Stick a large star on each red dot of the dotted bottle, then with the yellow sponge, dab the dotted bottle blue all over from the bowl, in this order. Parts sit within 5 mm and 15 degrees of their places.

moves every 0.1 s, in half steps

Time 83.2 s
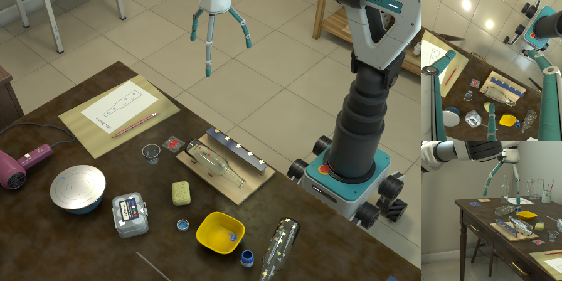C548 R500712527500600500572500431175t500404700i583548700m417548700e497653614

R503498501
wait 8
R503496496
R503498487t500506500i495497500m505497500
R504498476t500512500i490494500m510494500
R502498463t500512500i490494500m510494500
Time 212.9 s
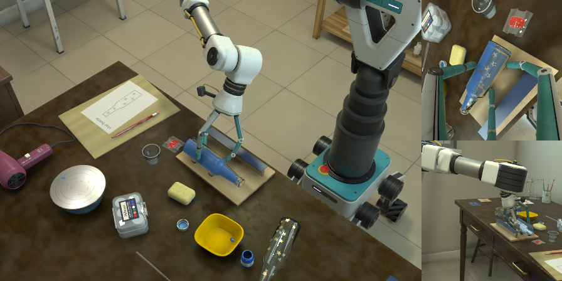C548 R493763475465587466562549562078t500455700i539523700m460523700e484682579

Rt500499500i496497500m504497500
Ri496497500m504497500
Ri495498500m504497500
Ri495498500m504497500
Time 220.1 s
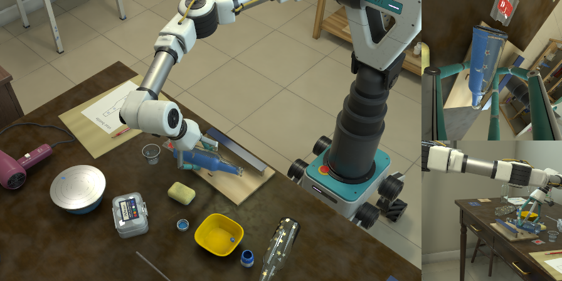C548 R493761474536586536561449561039t500449699i515508697m505508698e489686534

R507498505482510509500
R512498505477514512500
R512496505475516512500
R515496504474516515500
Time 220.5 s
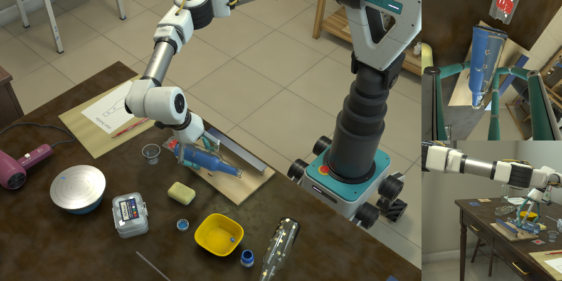C548 R494761474532592523569461561040t500448699i516508697m506508698e486685545

R518498504474514515500
R518500504474514515500
R519500506473514513500
R519500506473516513500
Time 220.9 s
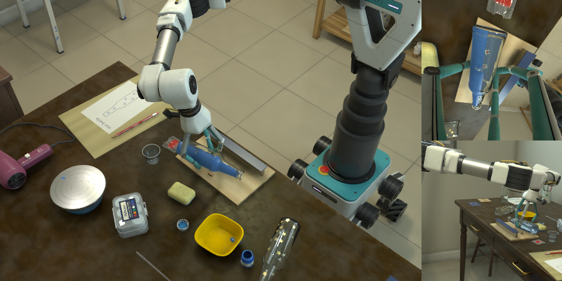C548 R496762473524597506577477560040t500448699i516508697m506508698e484685558

R521500505473516513500
R520502504475514512500
R515506504480510510500
R513506503487508506500
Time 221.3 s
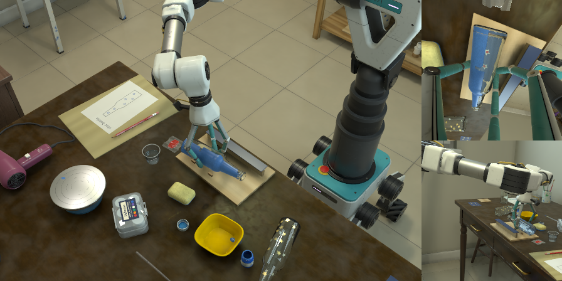C548 R499763473516598490583492555040t500448699i516508697m506508698e483685569

R507504501493504504500
R504502500
hold
hold
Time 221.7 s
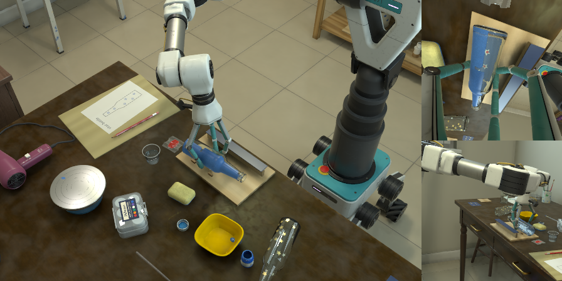C548 R499764473514598486584495554040t500448699i516508697m506508698e483686571

R503498501
hold
hold
R503500501
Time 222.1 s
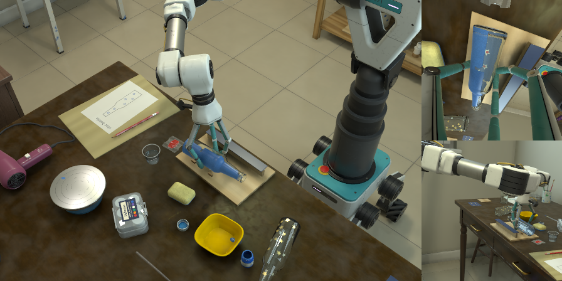C548 R499764473515598486584495554040t500448699i516508697m506508698e483686571

hold
hold
hold
R504500500501502502500
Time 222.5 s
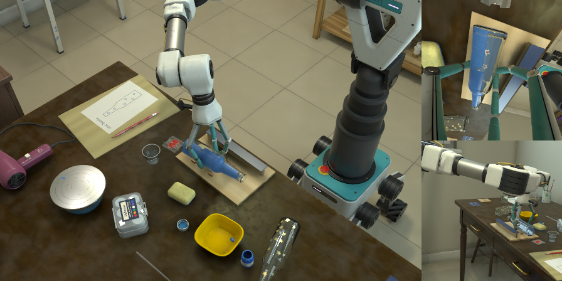C548 R499765473514598486584495554040t500448699i516508697m506507698e483686571

R504502498504506503500
R505504497504508504500e499494489
R505504497504506504500
hold
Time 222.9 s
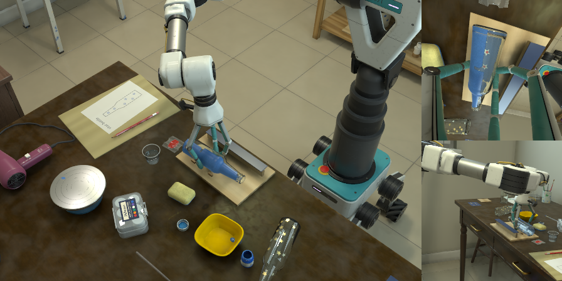C548 R499765472512598487586496551040t500448699i516508697m507507698e483685570

R504502500501502502500
hold
hold
hold
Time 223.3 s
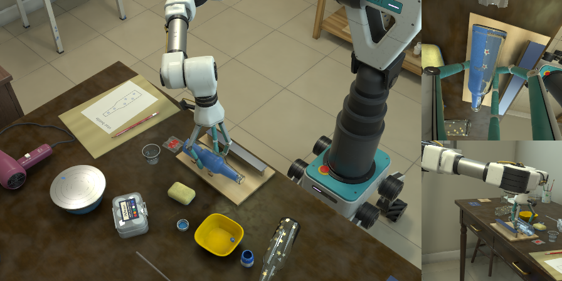C548 R499765472511599488586497550040t500448699i516508697m507507698e483685569

Rt500512500i499501500m503492497
Rt500507500i511508502m482505502
Rt500501500i524516503m461517503
R504500500t500499500i527516502m459518503
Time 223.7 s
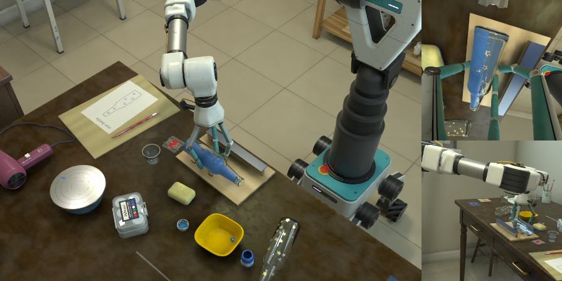C548 R499766472511599488586497550052t500449699i527515699m491513699e483685569

Rm457518499
Ri514510500m479506498
Ri513512500m491501499
Ri513513500
